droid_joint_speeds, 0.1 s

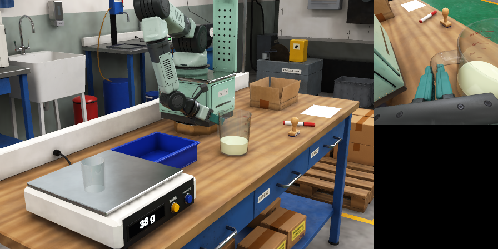R joints -12 62 12 129 44 47 -2, 117 184 94, -79 38 -48, 41 91 4, 10. Camera 1499 1015 574, -78 -55 -29, -58 82 -1

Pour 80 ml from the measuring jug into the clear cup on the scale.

[0.00, -0.08, 0.00, 0.04, -0.01, 0.03, 0.03, 1.00]
